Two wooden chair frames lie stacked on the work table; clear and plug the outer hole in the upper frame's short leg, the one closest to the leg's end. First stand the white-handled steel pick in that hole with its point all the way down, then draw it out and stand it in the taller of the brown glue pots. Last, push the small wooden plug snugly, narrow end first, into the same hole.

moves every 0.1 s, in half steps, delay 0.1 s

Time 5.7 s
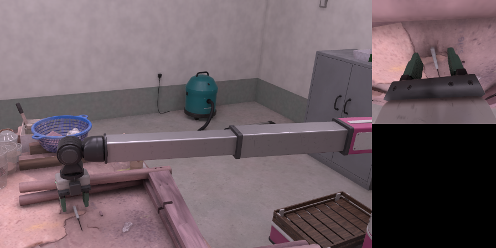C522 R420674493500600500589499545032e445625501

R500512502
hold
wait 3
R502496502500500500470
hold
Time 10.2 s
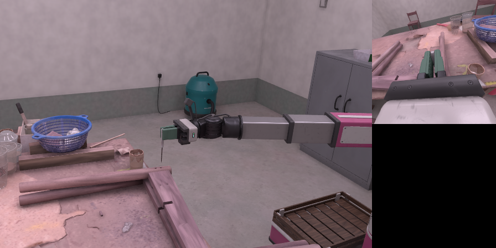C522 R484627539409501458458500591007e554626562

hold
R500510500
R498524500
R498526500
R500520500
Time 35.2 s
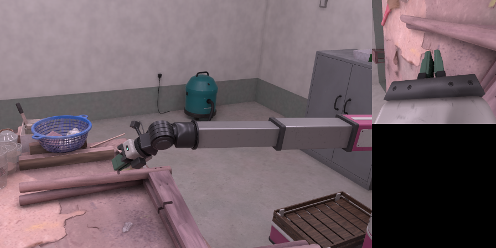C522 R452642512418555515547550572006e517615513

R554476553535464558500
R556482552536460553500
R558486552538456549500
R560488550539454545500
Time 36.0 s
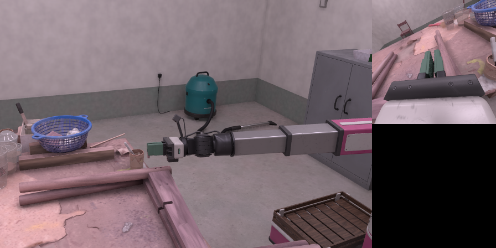C522 R477638533405498467467509594006e548637553

R550542541519478507500
R528548526
R512538512
R502522502
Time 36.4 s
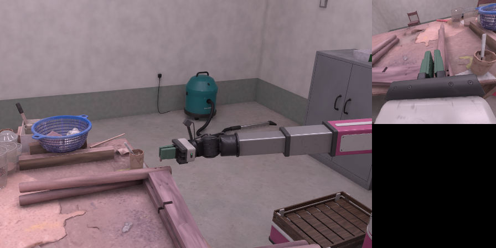C522 R484647539409498458458500591006e553645562

hold
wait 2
R502496502
R502498502
R502504502
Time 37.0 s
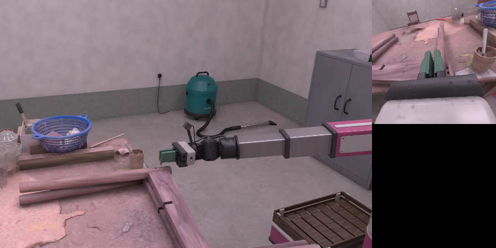C522 R484648539409498458458500591006e554646562

R500510502
R500512502
R502508502
R502506502
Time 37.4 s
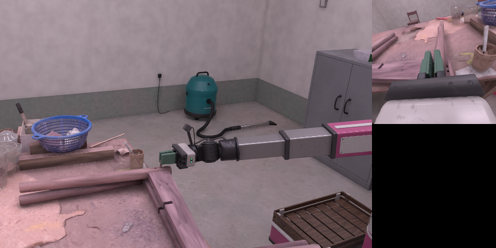C522 R484651539409498458458500591006e554649562

R502506502
R500508502
R500508502
R502508502
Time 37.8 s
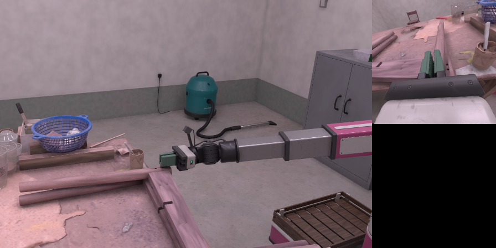C522 R484653539409498458458500591006e554650562

R500508502
hold
hold
R500500500502500498500
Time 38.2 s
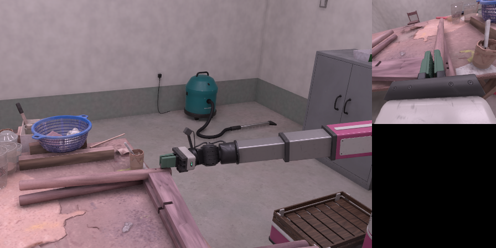C522 R484654539409497458458500591006e554651562

R500496500502500498510
hold
hold
hold
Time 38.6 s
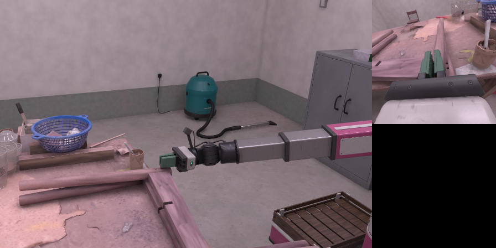C522 R484654539409498458458500591016e554651562

R500494502
R498484502
R496476501
R492474497
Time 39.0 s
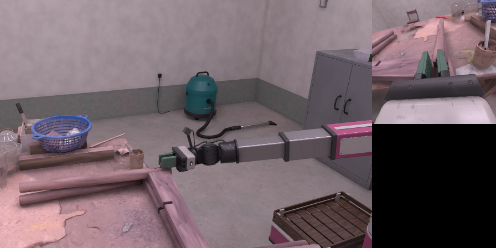C522 R483652539409498458458500591016e553649562

R489478496
R493484497
hold
hold
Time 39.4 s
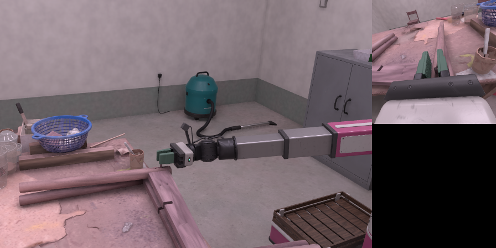C522 R482649538409498458458500591016e552646561

R500496502500500500484
hold
hold
hold
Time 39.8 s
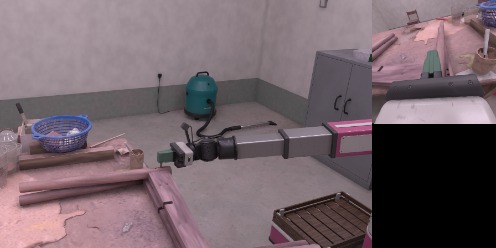C522 R482649538409498458458500591000e551646561

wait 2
R502504502
R502512502
R502512502
R502510502
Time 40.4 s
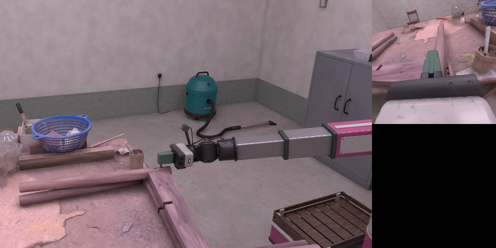C522 R482651538409498458458500591000e552648561

R500510502
R500512502
R500516502
R500518502
